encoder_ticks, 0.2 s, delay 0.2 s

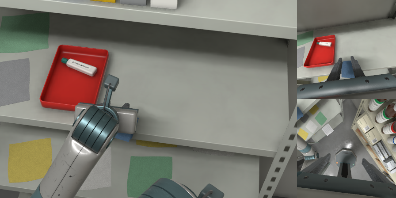R joints 115 12 -85 109 -64 91 -82, 441 44 271, 0 0 -100, 0 -100 0, 128. L joints 30 16 5 112 -15 -105 27, 667 494 57, 50 51 -70, 71 -70 0, 35. Torso joints 793. Camera 305 -107 997, 37 49 -79, 80 -59 1
3357,2181,1078,3285,1323,3085,1119,128,2393,2225,2110,3326,1872,850,2357,35,793

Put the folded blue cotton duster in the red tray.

3357,2181,1078,3285,1323,3085,1120,128,2359,2248,2055,3370,1860,857,2307,41,793
